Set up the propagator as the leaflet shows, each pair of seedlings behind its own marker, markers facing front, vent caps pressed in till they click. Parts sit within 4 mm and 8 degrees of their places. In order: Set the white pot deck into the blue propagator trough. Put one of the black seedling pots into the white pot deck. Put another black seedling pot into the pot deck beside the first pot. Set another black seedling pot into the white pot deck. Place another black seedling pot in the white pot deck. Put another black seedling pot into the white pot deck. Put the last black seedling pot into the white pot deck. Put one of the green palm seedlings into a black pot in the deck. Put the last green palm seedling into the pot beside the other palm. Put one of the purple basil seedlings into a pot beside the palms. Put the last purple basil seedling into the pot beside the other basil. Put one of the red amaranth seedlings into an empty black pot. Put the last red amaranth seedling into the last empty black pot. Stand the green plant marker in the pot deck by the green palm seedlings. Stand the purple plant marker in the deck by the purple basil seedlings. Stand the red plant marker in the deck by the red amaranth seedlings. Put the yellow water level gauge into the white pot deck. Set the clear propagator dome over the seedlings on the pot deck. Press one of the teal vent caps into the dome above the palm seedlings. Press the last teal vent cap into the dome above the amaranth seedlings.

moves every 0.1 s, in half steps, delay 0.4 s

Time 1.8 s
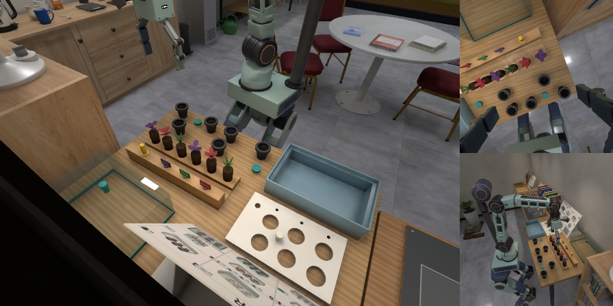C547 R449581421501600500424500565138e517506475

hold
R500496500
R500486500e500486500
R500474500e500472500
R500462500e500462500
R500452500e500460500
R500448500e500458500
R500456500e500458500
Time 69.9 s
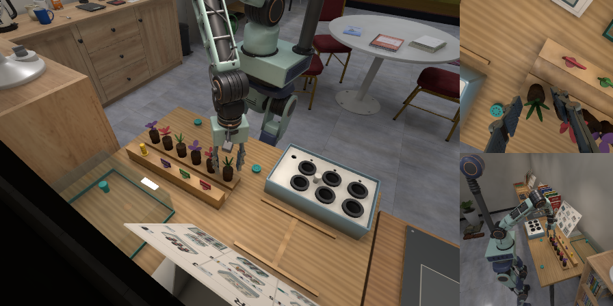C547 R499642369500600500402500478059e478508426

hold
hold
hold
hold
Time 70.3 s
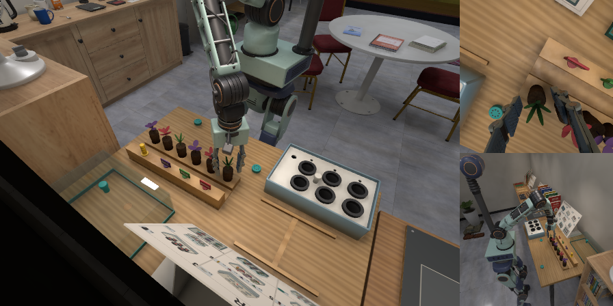C547 R499643369500600500402500478059e478509426

hold
hold
hold
R500474500e495488515
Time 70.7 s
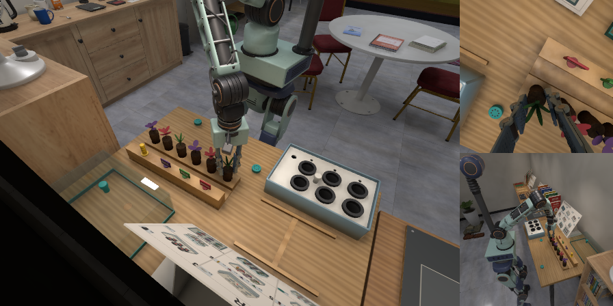C547 R499643369500600500402500478034e478509426

R502446499
R508422497
R520416494
R549436483502510499500
R576466471502522499500
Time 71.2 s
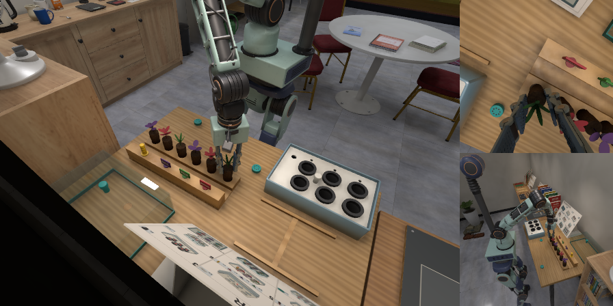C547 R499639369500600500402500478033e477508427

R594488462500526500500e550502456
R598498461500526500500e551510453
R598500464500524500500e553512452
R600500463499524498500e556514455
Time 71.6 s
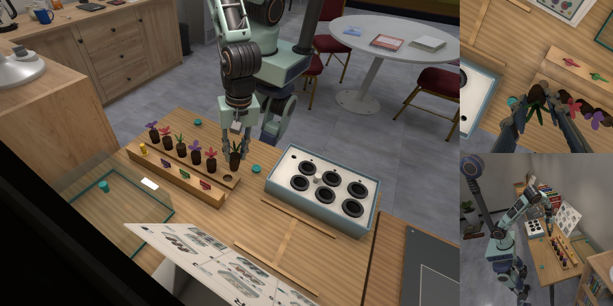C547 R506624367500600500401500484033e481499432

R600500463499524498500e559514458
R598500464497524499500e561518459
R600500463498526501500e562520460
R601500462500526500500
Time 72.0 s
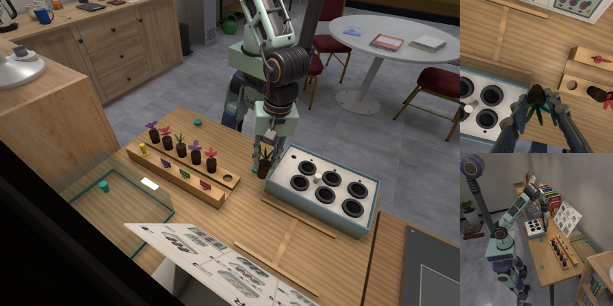C547 R528623359500600501400500503033e493501422

R600500463499524498500
R598500464497524499500
R600500463497524499500
R600500463499524498500
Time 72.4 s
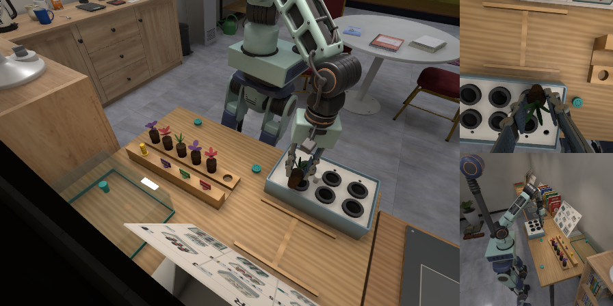C547 R550623350499600501403499523033e507505413

R592500465499524498500
R581500470497520499500
R560500479497514499500e544532487
R538500485500510500500
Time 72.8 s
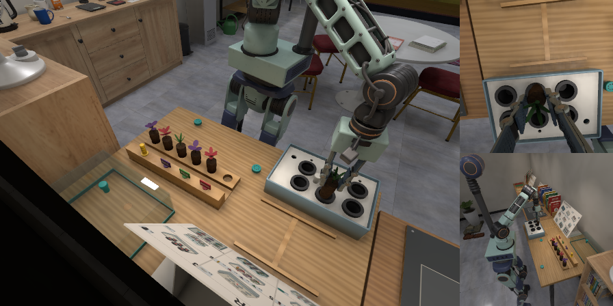C547 R571624342500600501408499540033e523512405

R516500492
hold
hold
hold
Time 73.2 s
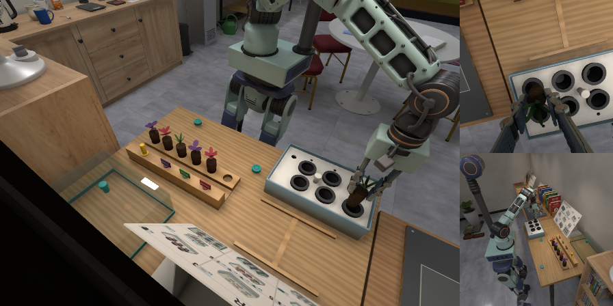C547 R587624337500600501415499552033e536520401

R500518500499500498500
R500538500
R500554500499500498500
R500558500
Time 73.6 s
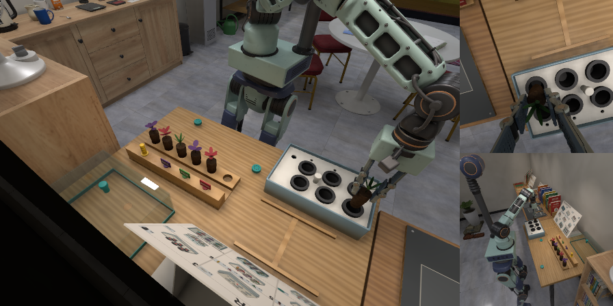C547 R588624336500600501415499553033e538522400

R500548500496500498500
R499534498
R500518500
R500508500500500500523
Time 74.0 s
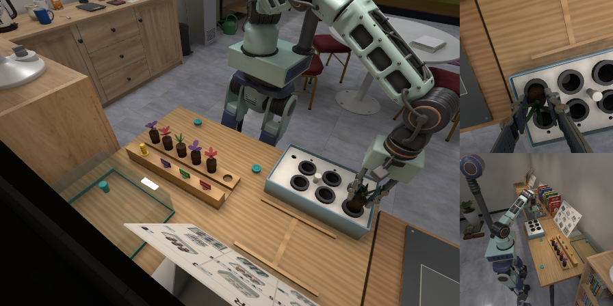C547 R588633336501600500415500553033e538525399

R500504500
hold
hold
hold
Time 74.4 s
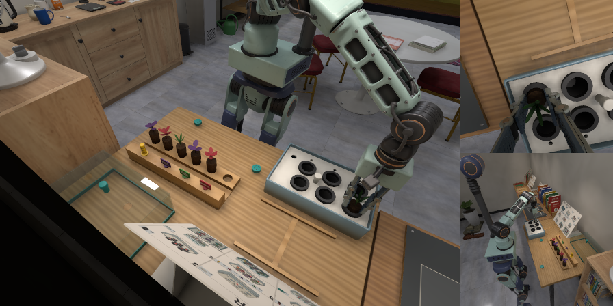C547 R588639336502600499416502553033e538528398

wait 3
R500474500
R498444501
R492420505
R478418509502498499503e471452518
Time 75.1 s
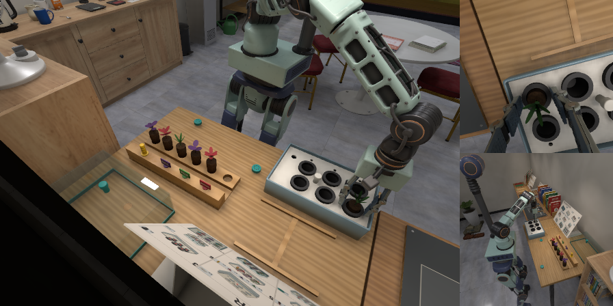C547 R588639336501600499415502553057e538528398

R450442522503490501500e449450521
R423472535501484502500e435450525
R408494542500484500500
R404502542503484501500
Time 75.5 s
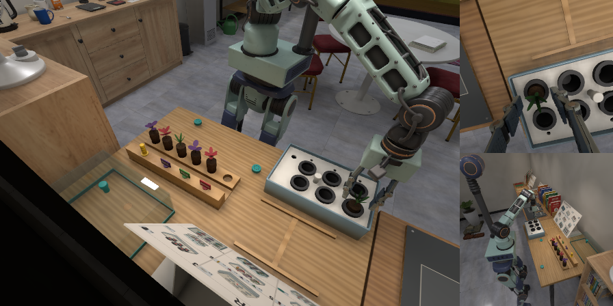C547 R587629336502600498415502553057e537522400

R404504542503484501500
R402506543501482502500
R403504545501482502500
R405504544503484501500e435476536
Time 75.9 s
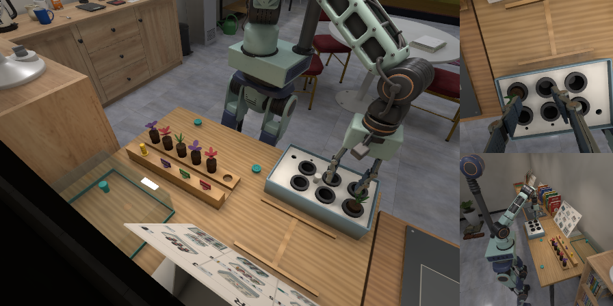C547 R572621343502600498411502545060e524510406

R405506544503484501500e436480538
R402506543501484502500e441480542
R401506546501484502500e444482543
R404504542501484502500e447484543
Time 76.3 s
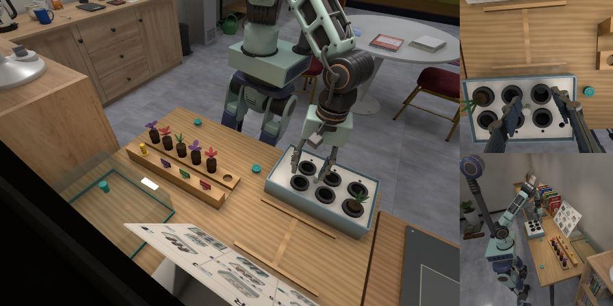C547 R551622353501600499406502533060e510502414

R402504543501484502500
R401504546501484502500
R401506546501484502500
R404506542501484502500
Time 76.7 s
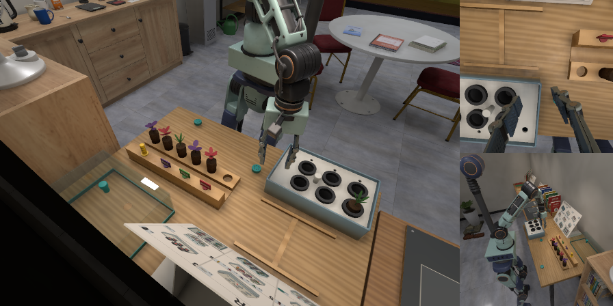C547 R530623362501600499402501521060e496498423

R404504542501484502500e451500550
R403504545501484502500
R403506545501484502500
R404506542501484502500
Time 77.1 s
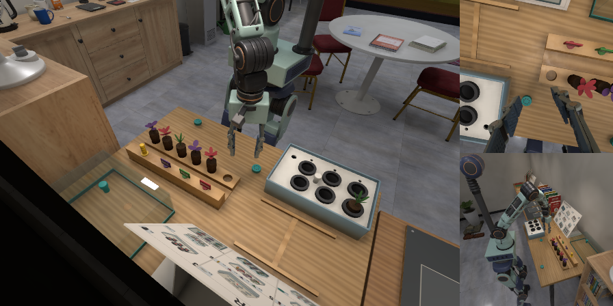C547 R508624372501600499400501508060e486495434

R402504543503484501500
R402504543501484502500
R410504541501484502500e463514550
R419504537501486502500
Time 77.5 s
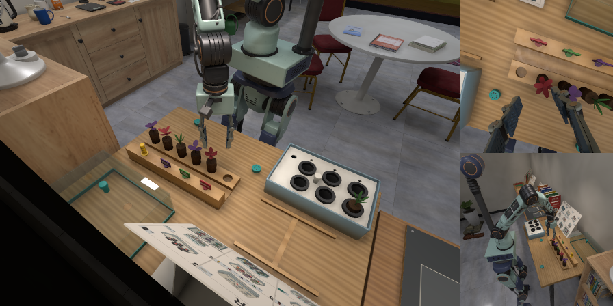C547 R487625382501600499400501496060e476495445

R440504529500490500500
R462502519500494500500
R484500508
R494500502
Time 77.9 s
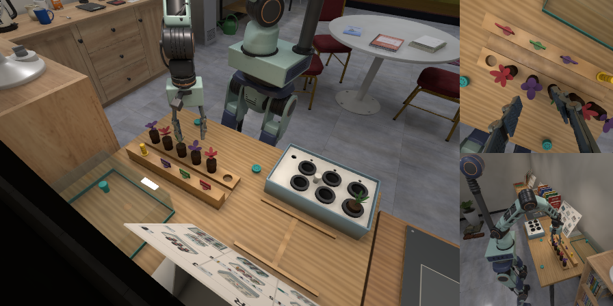C547 R466626391501600500401501483060e467497456

R499500498501500502500
hold
R500504500
R501520502
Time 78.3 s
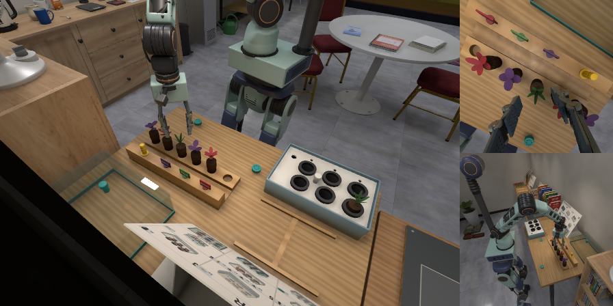C547 R457626395501600500402501478060e464499461

R503540501
R502554499
R500560500
R500550500
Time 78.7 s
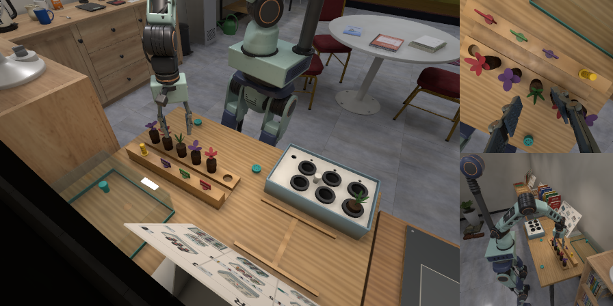C547 R457627395500600500402500478060e464499461

R500536500
R500520500
R500508500
hold
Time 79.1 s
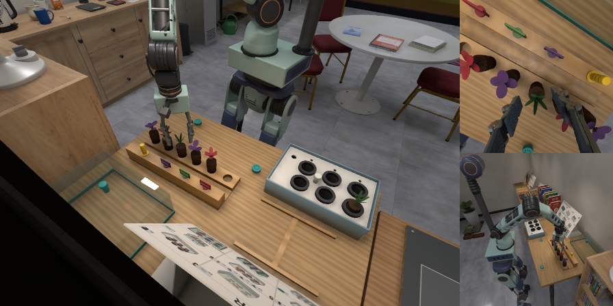C547 R457638395501600501402501478060e461504456

hold
hold
R500500500500500500467
hold
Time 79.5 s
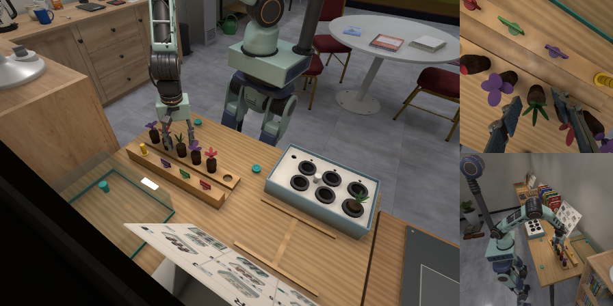C547 R457643395500600500402500478060e459507453

hold
hold
hold
hold
hold
